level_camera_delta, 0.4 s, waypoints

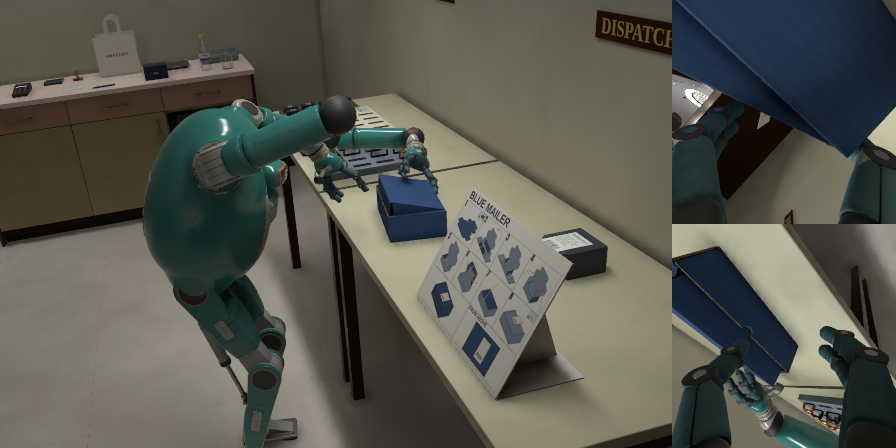R -23 763 1910, 51 85 16, -79 39 47, 80, tips 0 -49 149, 12 48 150, -12 48 150. L 193 780 1988, -3 28 -96, 75 64 16, 101, tips 0 62 145, 12 -53 148, -12 -60 147. Base. Camera 879, -4 41 91, 100 9 0

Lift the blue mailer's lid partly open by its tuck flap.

R505481475529547512546t500474496i500524497m500524497 L509491497500491525510t500503500i500489498m500497500 B500500500
